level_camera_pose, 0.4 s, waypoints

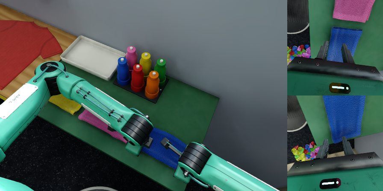R 168 753 156, 5 99 13, 47 -13 87, 37. L 16 754 239, 7 99 13, 46 -15 88, 37. Base. Camera 841, 3 86 51, 100 -4 0
R542688289505599513547487587037 L504688310507599513546485588037 B500500500

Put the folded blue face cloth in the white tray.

R544700289505599513547486587038 L505700310507599512547486587037
